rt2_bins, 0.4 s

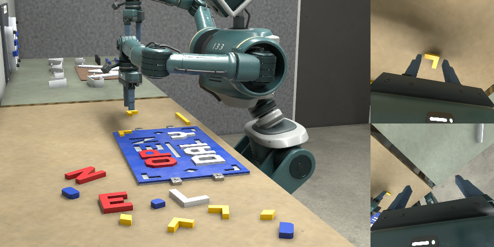R 301 -474 230, 0 0 -100, -51 -86 0, 110. L 389 -106 37, 1 0 -100, 7 -100 0, 52. Base. Camera 683 1656 422, -26 -93 -25, -96 27 0

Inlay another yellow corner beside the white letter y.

0 128 128 128 128 128 128 0 128 129 117 128 128 128 135 128 128 128
